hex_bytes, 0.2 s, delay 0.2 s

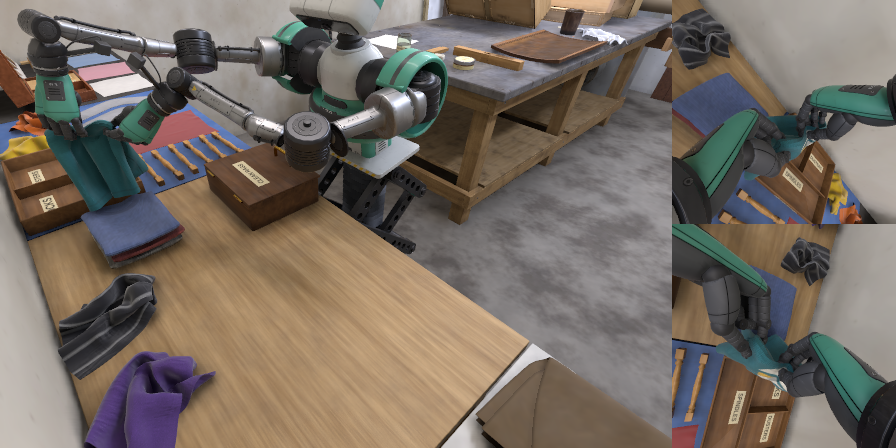R -602 381 832, -31 80 52, 18 58 -79, 0, tips 15 50 120, 23 61 126, 3 59 124, -13 54 122, -27 56 109. L -538 386 846, -88 27 39, 20 -53 82, 0, tips 12 -42 122, 16 -58 125, 7 -45 62, -10 -43 56, -22 -42 51. Base. Camera 641, 0 63 78, 100 0 0

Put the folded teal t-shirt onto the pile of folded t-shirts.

81E85C8727E57FD807FFF8008008008008008008008008008008008008008008007867AF8228107E87F2FFF800800800800800800800800800800800800800800800800800800
